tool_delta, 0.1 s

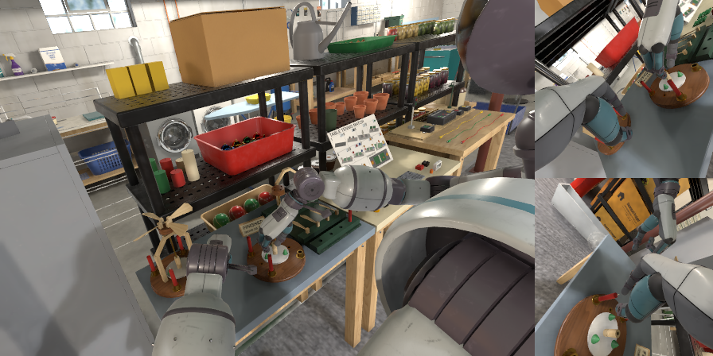R -54 639 755, -21 93 29, -83 -2 -55, 10, tips 21 36 153, 23 80 155, 9 54 92. L -206 618 649, -19 94 27, 6 28 -96, 16, tips 21 -33 153, 23 -84 155, 9 -54 93. Base. Camera 1546, -5 46 89, 99 11 0

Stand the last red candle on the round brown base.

R492452489503500507501t500498500i500502500m500500500 L501500500500500500501t500500500i500500500m500500500 B500500500
